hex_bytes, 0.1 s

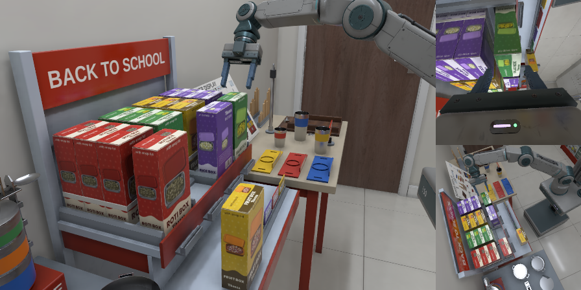R 51 179 985, -22 82 -53, 92 0 -39, 68. Base. Camera 478, -1 35 94, 100 2 0

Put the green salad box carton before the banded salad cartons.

7F58038957F8822807620800800800
